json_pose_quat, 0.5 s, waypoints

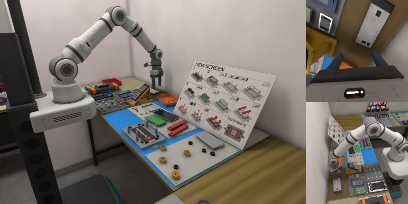R 665 75 891, 0 0 -100, 85 52 0, 88. Base. Camera -90 -1068 1305, 49 79 -37, 84 -54 -3
{"arm": {"position": [0.665, 0.075, 0.891], "rotation": [0.000, 0.488, 0.873, -0.003], "gripper": 0.088}, "base": [0.000, 0.000, 0.000]}

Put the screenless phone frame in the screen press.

{"arm": {"position": [0.676, 0.162, 0.879], "rotation": [-0.001, 0.682, 0.731, 0.002]}}
